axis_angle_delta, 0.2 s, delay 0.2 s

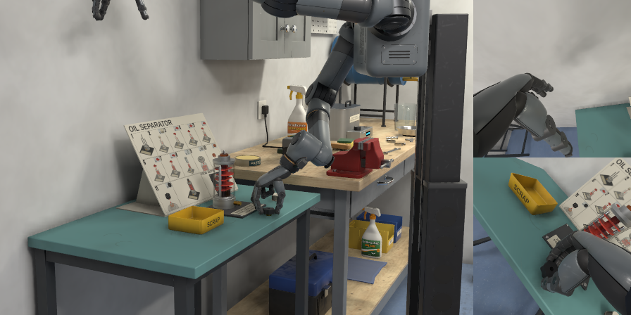R 407 51 20, 0 0 -100, 100 -9 0, 30, tips 16 22 124, 25 69 125, 6 67 125, -14 42 56. L 798 216 580, 0 2 -100, -100 -1 0, 96, tips 17 13 122, 29 -106 123, 6 -107 125, -18 -107 121. Base. Camera 446 1897 502, 3 -98 -17, -100 -3 0

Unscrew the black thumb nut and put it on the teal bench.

right position: 0.0 0.0 1.5; gripper: 4.8; thumb: 0.0 -0.9 0.0; index: 0.1 1.1 0.0; middle: 0.0 1.2 0.0; ring: 0.0 -0.1 0.5
left position: 0.0 0.0 0.0; rotation: -0.27 0.60 -0.75 0.1
base: 0.0 0.0 0.0
